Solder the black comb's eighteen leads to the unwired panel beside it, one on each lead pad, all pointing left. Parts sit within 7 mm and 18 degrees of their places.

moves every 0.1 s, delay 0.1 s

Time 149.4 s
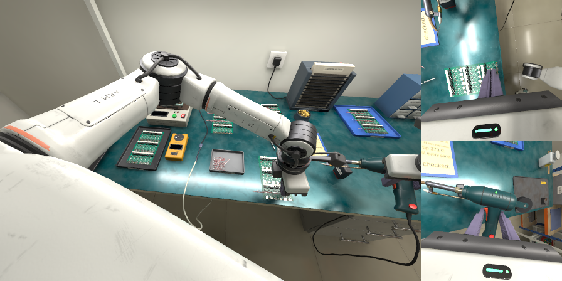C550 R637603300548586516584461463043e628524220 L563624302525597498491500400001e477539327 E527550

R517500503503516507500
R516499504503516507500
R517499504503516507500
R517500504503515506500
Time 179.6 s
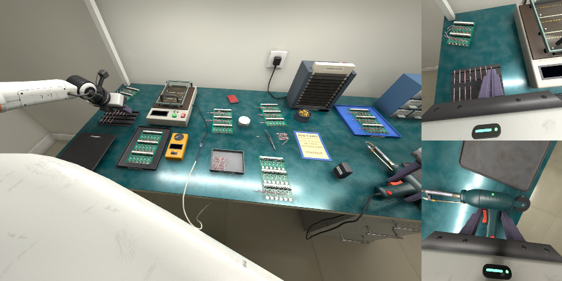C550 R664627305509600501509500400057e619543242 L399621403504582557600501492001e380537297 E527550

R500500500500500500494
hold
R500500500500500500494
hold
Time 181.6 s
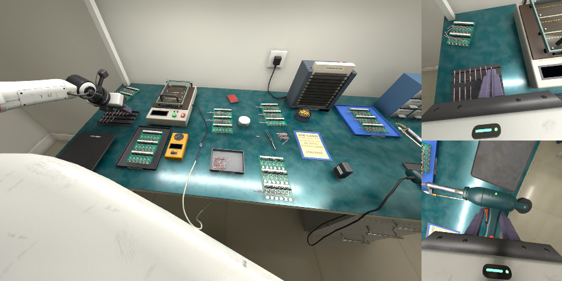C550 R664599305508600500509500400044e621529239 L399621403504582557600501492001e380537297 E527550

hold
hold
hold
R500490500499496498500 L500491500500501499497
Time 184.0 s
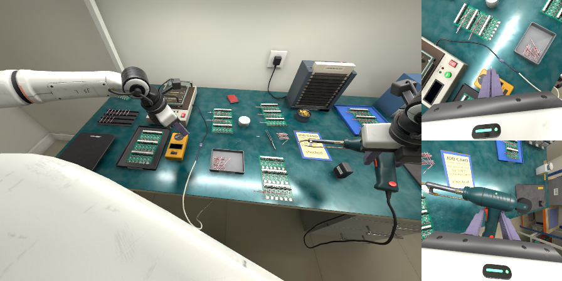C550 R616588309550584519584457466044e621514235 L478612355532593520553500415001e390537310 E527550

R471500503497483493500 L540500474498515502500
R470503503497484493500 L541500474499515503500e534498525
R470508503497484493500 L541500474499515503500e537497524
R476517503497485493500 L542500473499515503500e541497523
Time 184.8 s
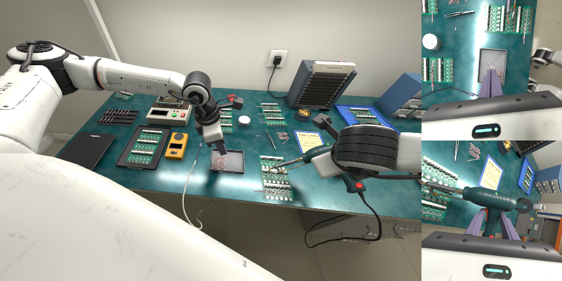C550 R595597312554576536579439508044e614515247 L515612332528596502509500400001e422536330 E527550

L551508472500513502500
L546514478500508501500
L537519485
L525519492
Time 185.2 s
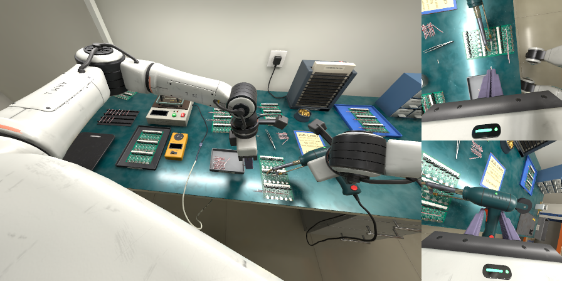C550 R595600312554576536579440508044e613517247 L537616320523597497490499400001e448539333 E527550

L515515498
L507509501
hold
hold
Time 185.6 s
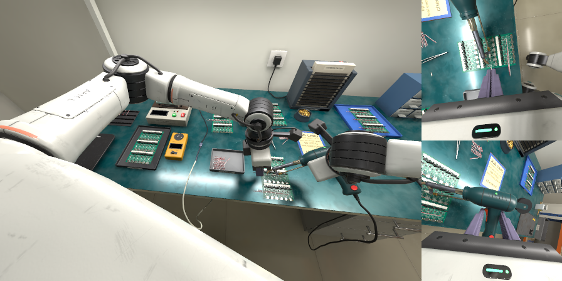C550 R595600312554576536580440508044e614516247 L545623318524597497490499401001e456543332 E527550

hold
hold
hold
hold
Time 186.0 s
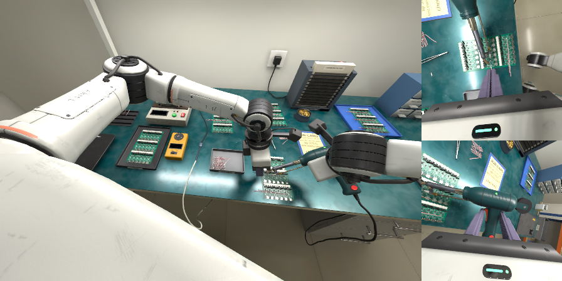C550 R595600312554576536580440508044e614516247 L545623318524597497490499400001e456543332 E527550

hold
hold
hold
hold
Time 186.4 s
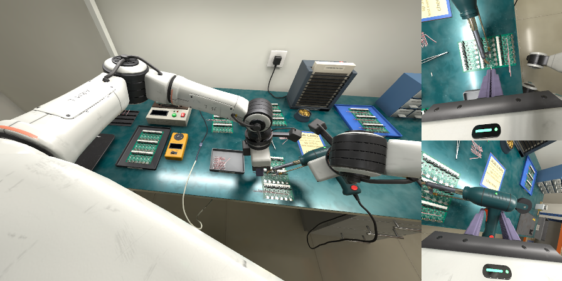C550 R595600312554576536580440508044e614516247 L545623318524597497490499400001e456543332 E527550

hold
hold
hold
R499501500 L501503499
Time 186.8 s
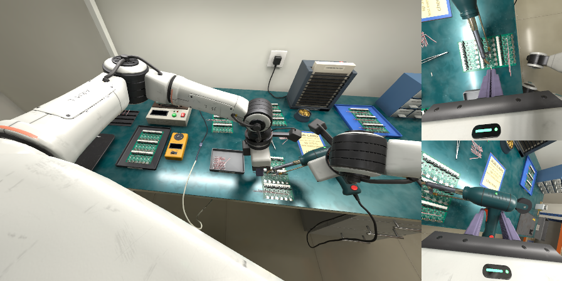C550 R595600312554576536580440508044e614516247 L545623318524597497490499400001e456543332 E527550

R498504499 L502506498
R497505499 L502507498
R497505499 L501506499
R498505499
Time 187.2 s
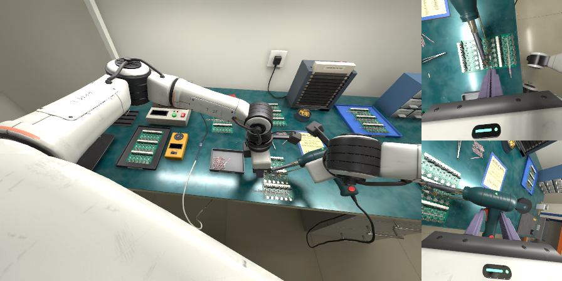C550 R594602311554576536580440508044e613517248 L546625318524597497490499400001e457544332 E527550

R500503500 L500502500
R500502500
R500501500500499499500
hold
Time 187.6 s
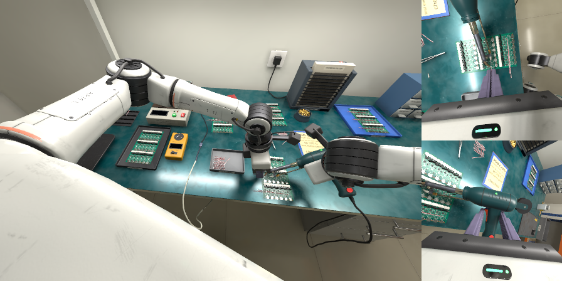C550 R594603311554576536580440508044e613518249 L546625318524597497490500400001e457544332 E527550

R499500500500500499500
hold
hold
hold
hold
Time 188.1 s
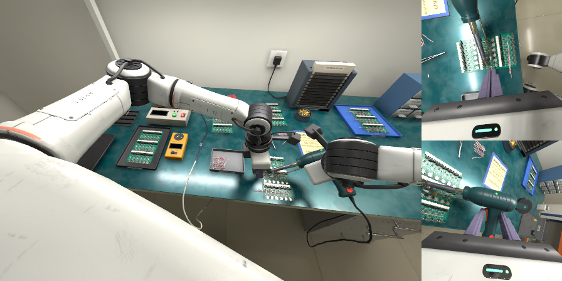C550 R594603311554576537580440508043e613518249 L546625318524597497490500400001e457544332 E527550

hold
hold
hold
hold
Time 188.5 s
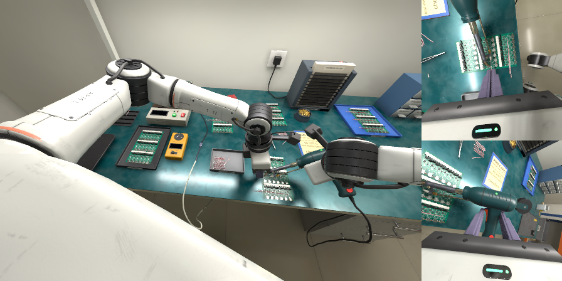C550 R594603311554576537580440508043e613518249 L546625318524597497490500400001e457544332 E527550

hold
R500500500
R503496499
R506491499
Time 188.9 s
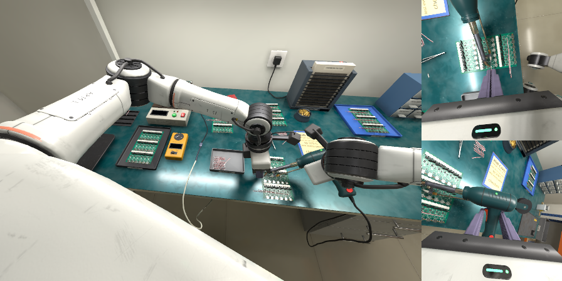C550 R594603311554576537580440508043e613518249 L546625318524597497490500400001e457544332 E527550

R511490499
R512493498
R509496498
hold
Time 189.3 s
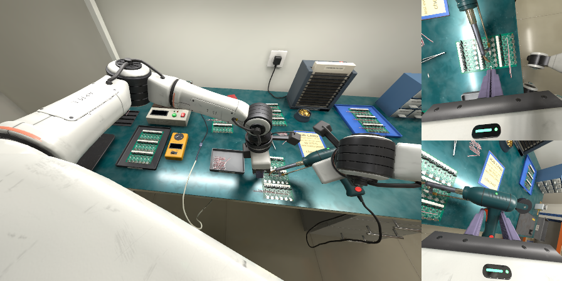C550 R599600311554576536579440508043e616516245 L546625318524597497490499400001e457544332 E527550

hold
hold
hold
hold
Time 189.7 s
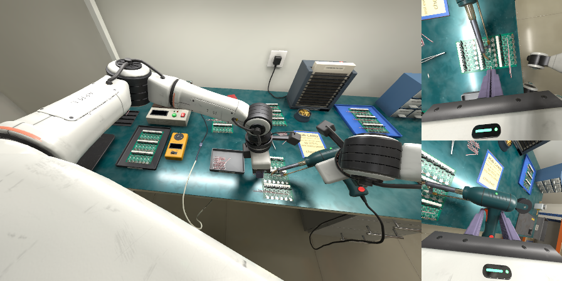C550 R599600311554576536579439508043e616516244 L546625318524597497490499400001e457544332 E527550

hold
hold
hold
hold
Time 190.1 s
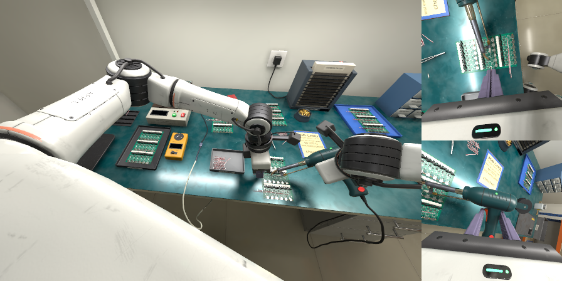C550 R599600311554576536579440508043e616516244 L546625318524597497490500400001e457544332 E527550

L500501500500500500510
L500501500500500500507
hold
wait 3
R500496500 L500497500
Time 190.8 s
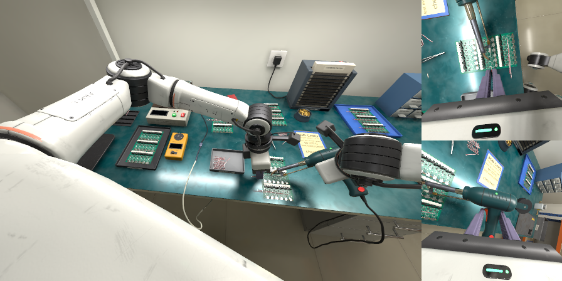C550 R599600310554576536579440508043e616516244 L546626318524597497490499400007e457545332 E527550

R500488500 L499490500
R500478500 L496482500e496486502
R499466500 L491474501e490481503
R499459500 L487468502e485482503
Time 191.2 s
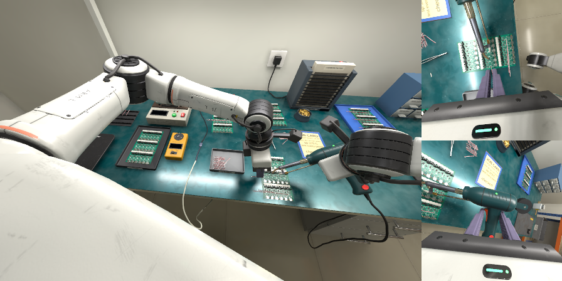C550 R599595310554576536579440508043e616514242 L545622318524597497490500400007e456542333 E527550

R500457500e498477489 L485465501
R501460500500500499500 L485465501
R500468500 L485466502
R500480500 L486471501500500501500
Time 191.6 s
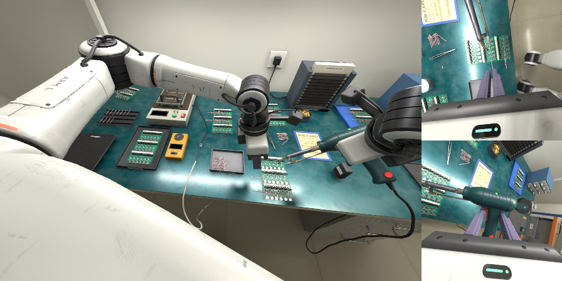C550 R599578311554576536579439508043e616505237 L539607319525597498490500400007e449534334 E527550

R500490501 L490477501
L494485501
R500499500 L497493500
hold
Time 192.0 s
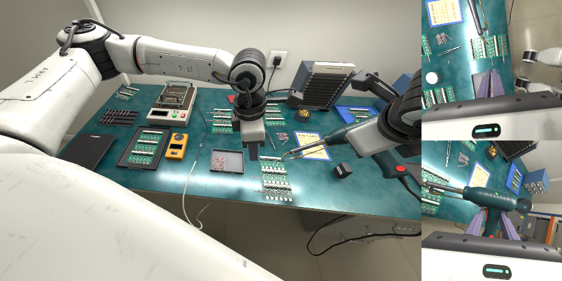C550 R599573311554576536579439508043e615503236 L534597319524597498490500400007e444529333 E527550

hold
hold
hold
B497500500
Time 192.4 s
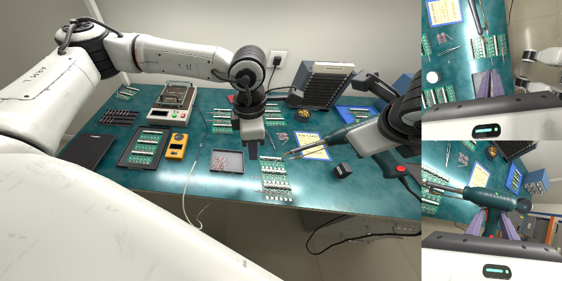C550 R599573310554576536579439508043e615503236 L534596319524597497490500400007e444529333 E527550

B485500500
B469500500
B456500500
R498497498 B450500500
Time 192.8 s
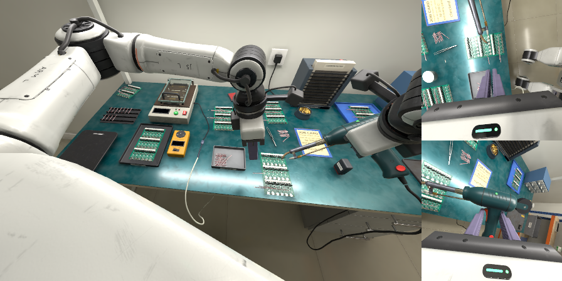C550 R599573310554576536579439508043e615503235 L534597319524597497490499400007e443529333 E527550

B451500500
B460500500
B474500500
B491500499
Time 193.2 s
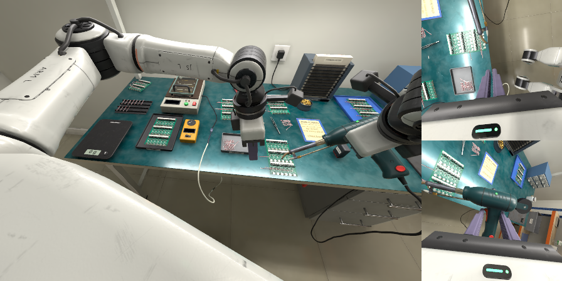C549 R599572311555575537579439508043e616503237 L534596319524597498490500400007e444529334 E527550

B505500491
B514500477
R501500500 B520499463
B525499450
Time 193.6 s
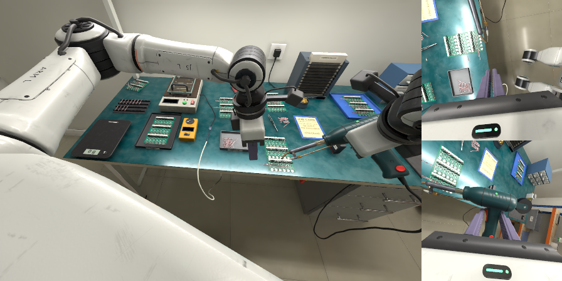C550 R599572310555576536579439508043e616503236 L534596319524597498490500400007e444529333 E527550

R501500499 L501500500 B530498440
B534498433
L501500500 B536498430
R501499500 B535498429
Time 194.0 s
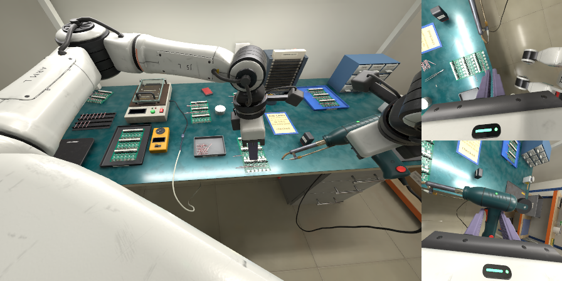C550 R599573310554576536579439508043e616503236 L534596319524597497490500400007e444529333 E527550

L500500499 B534498432
B531498439
B526498449
B519499461
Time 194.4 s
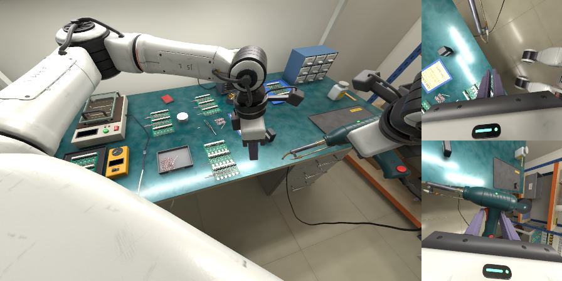C550 R600573310554576536579439508043e616503235 L534596319524597497490500400007e444529333 E527550

B512500474
R498498500 L498499500 B506500489
B503500504
R498499500 B505500517
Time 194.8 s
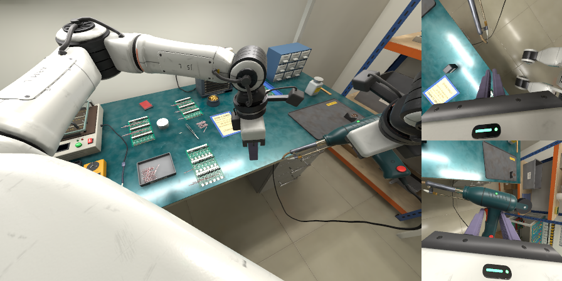C550 R599573310554576536579439508043e616503236 L534596319524597497490500400007e444529333 E527550

B511500529
R499500502 B516500540
L499501502 B520501550
B523502559
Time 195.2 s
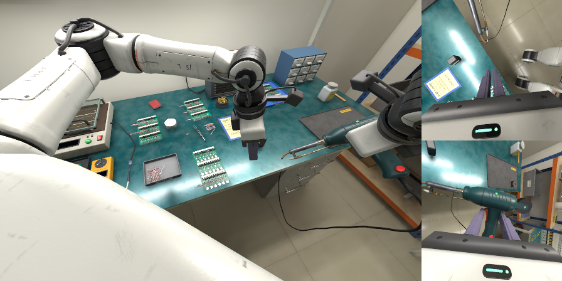C550 R599573311554576536579439508043e615503236 L534596319524597498490500400007e444529333 E527550

B525502566
R499499501 B527501571
B528501575
R499499500500499500500 B529502576
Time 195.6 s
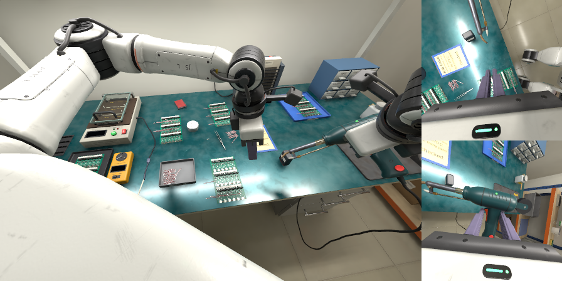C550 R599573311554576536579439508043e615503237 L534596319524597498490500400007e443529333 E527550

L499500500 B528503574
B527502571
B525501566
R500499499501500500500 B522501558
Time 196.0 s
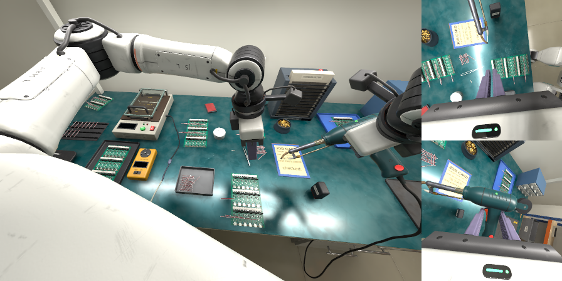C550 R599573311554576536579439509043e615503236 L533596319524597497490500400007e443529333 E527550

B518501549
B515501540
R500498499 L501499499 B511501529
R501499499 B506500516
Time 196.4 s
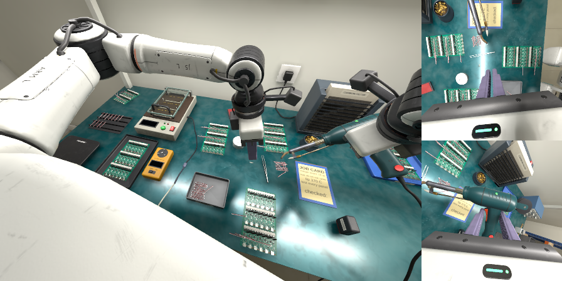C550 R599573311554576537579439509043e615503236 L533596319524597497490500400007e443529333 E527550

L501500499
hold
R500499499
R500499500
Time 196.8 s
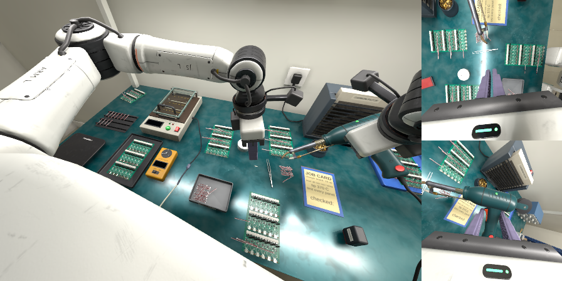C550 R599573311554576537579439509043e616503236 L534596319524597497490500400007e444529333 E527550

hold
hold
hold
hold
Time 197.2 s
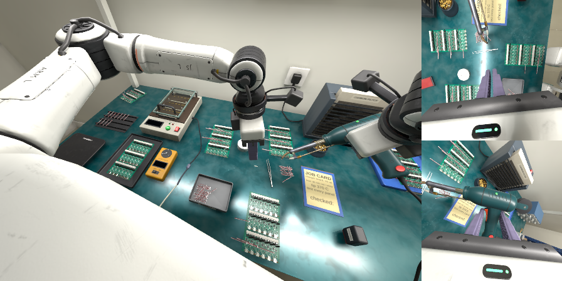C550 R599573311554576537579439509043e616503236 L534597319524597497490500400007e444529333 E527550

hold
hold
hold
hold
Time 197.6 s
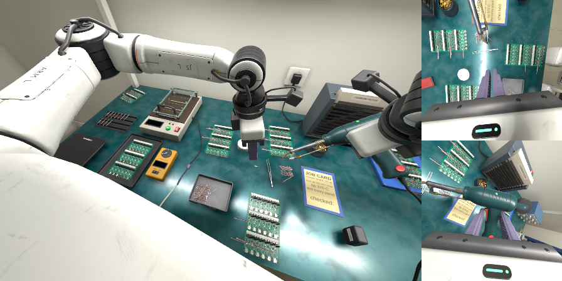C550 R599573311554576537579439509043e616503236 L534597319524597497490500400007e444529333 E527550

hold
hold
hold
hold
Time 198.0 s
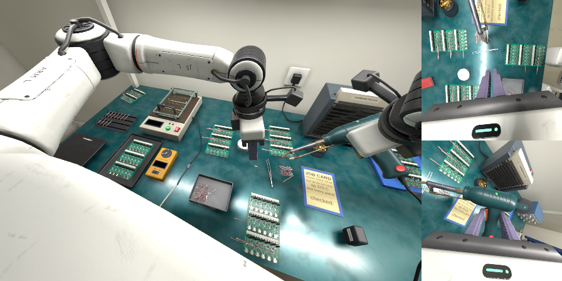C550 R599573311554576537579439509043e616503236 L534597319524597497490500400007e444529333 E527550

R507502502
R515504504
R523507505500503500500
R528508507500507500500
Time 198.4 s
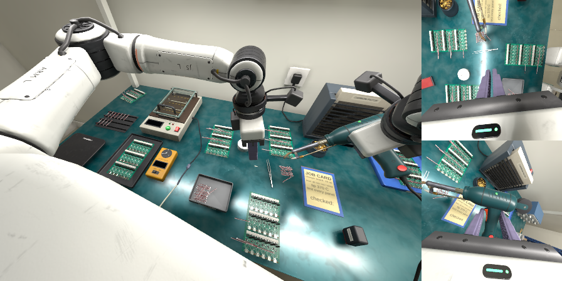C550 R603574311554576537579439509043e617504234 L534597319524597497490500400007e444529333 E527550

R530509507500510500500
R530509507501511500500
R530509506501511499500
R530508506500511499500
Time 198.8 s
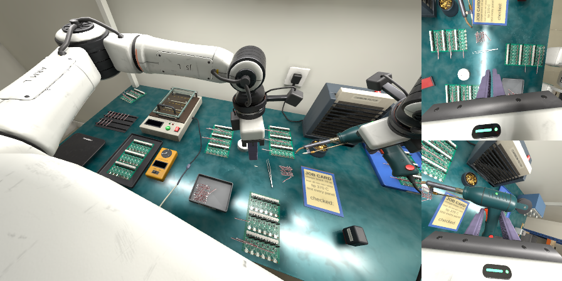C550 R616578315558576529580440498043e618508236 L534597319524597498490500400007e444529333 E527550

R530508506500512500500
R529508506501512500500
R529509506501512500500
R529509507501511499500
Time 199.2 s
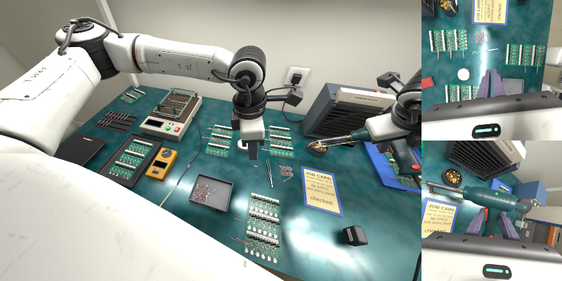C550 R629582317562576517578440483043e617512240 L534597319524597498490500400007e444529333 E527550

R529510507500511499500
R527512506500510500500
R521518505501507500500
R514522504501504499500
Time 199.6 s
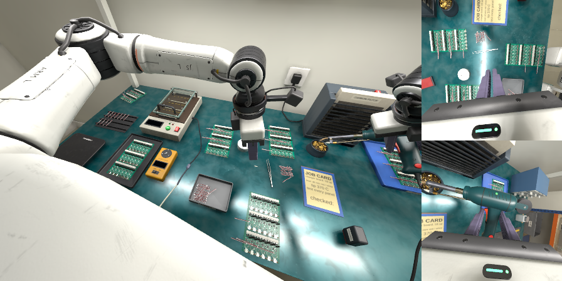C550 R642587320564576506574440470043e615517245 L534597319524597498490500400007e444529333 E527550

R507521501
R501516500
R501508499
R502502498500500500500
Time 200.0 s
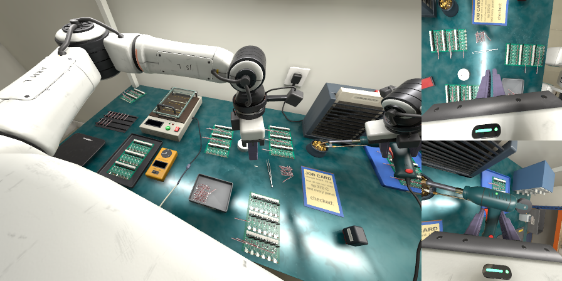C550 R646596321565576504572440467043e614522248 L534597319524597498490500400007e444529333 E527550

R504500497
R505500497
R505499497
R504498497
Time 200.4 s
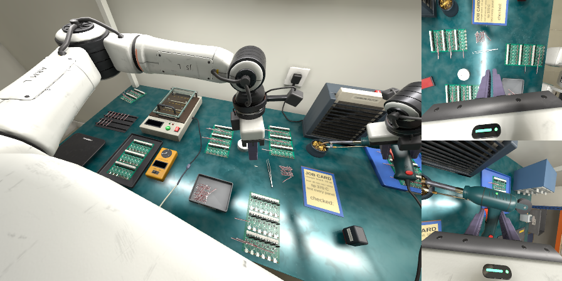C550 R647597320564576504573440466043e615522247 L534597319524597497490500400007e444529333 E527550

R502492498
R501485499
R500481500
R500480500
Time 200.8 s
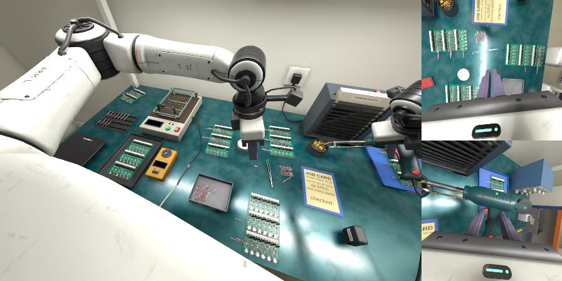C550 R648594319565576504573440467043e616521246 L534597319524597497490500400007e444529333 E527550

R500480500
R500478500
R500471500
R500466500
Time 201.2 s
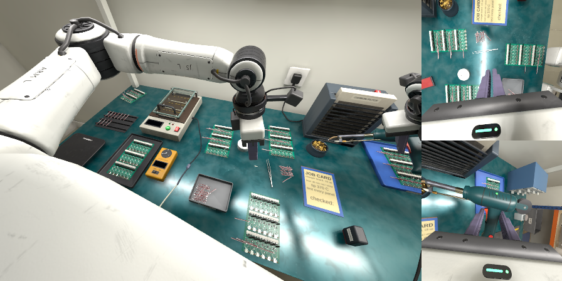C550 R648585319565576504573440467043e616517244 L534597319524597497490500400007e444529333 E527550

R500470500
R500479500
R500489500
hold
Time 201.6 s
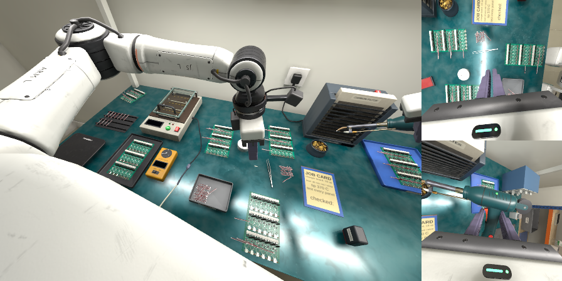C550 R649573319565576504573440467043e615512243 L534597319524597497490500400007e444529333 E527550

hold
hold
hold
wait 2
R500499500 B499500498
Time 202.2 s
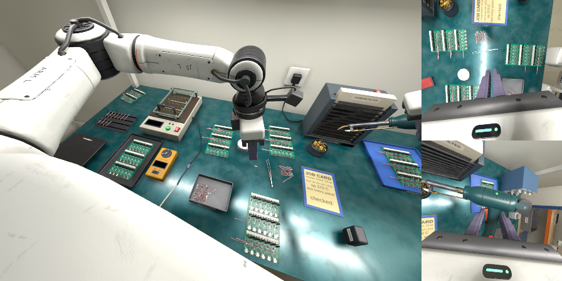C550 R648573319565576504572440467043e615511243 L534597319524597497490500400007e444529333 E527550

B498500493
R500499500 B495500484
B493500474
R501499498 B490500464
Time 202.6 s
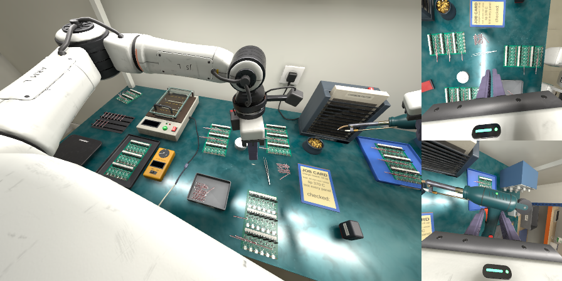C550 R649573319565576503572440467043e615511244 L534597319524597497490500400007e443529333 E527550

L501500499 B487501455
B485501448
B483501441
B482501435
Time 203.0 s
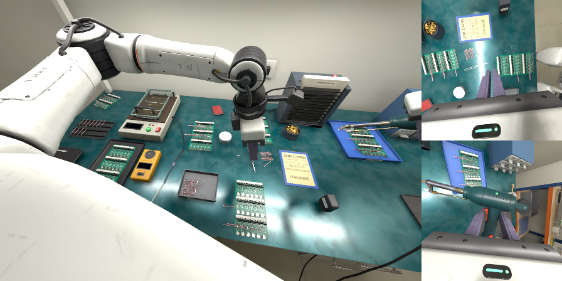C550 R649573319565576504573440467043e615511246 L534597319524597497490500400007e442529333 E527550

R500499499500501500500 B480501430
B479501426
R500499499 B478502423
B478502421
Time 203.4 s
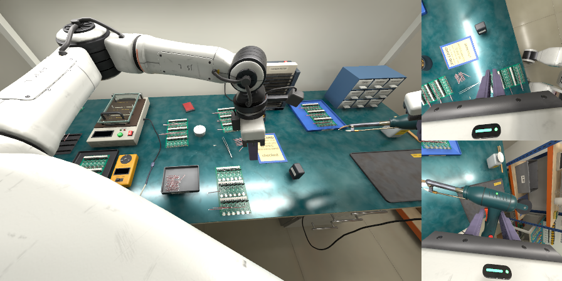C550 R649573319565576503572440466043e615511247 L534597319524597497490500400007e441529333 E527550

L500499500 B478502420
B478502421
B479501424
B480501427
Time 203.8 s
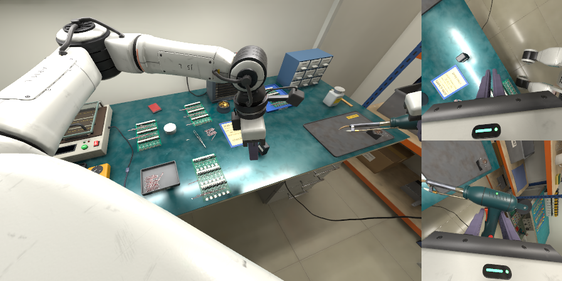C550 R649573319565576503572440466043e615511247 L534596319524597497490500400007e441529333 E527550

B481501431
B482501436
B483501443
R499499501 B486501450
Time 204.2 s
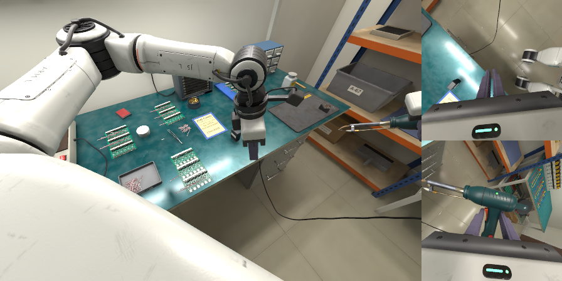C550 R649573319565576503572440466043e615511246 L534596319524597497490500400007e442529333 E527550

B488501458
R499499501 B491500467
L499500500 B493500476
R499499501 B496500485
